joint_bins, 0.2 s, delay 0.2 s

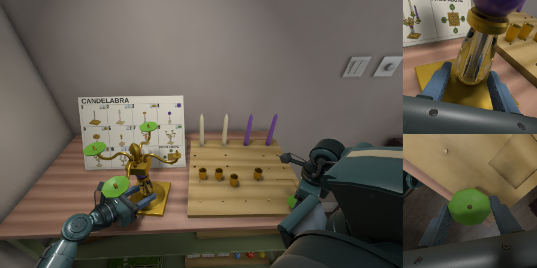R joints 96 123 -122 127 -109 71 -11, 177 -477 60, 0 1 -100, 32 -95 -1, 58. L joints 27 8 -43 74 83 -39 115, 502 -107 44, 28 -90 -33, -96 -29 0, 54. Torso joints 485. Base. Head -35 37. Camera 99 -50 567, 65 -46 -61, -58 -81 0

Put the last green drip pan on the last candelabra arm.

136 123 141 139 136 148 138 113 128 128 128 127 129 128 126 126 129 128 128 128 128 128
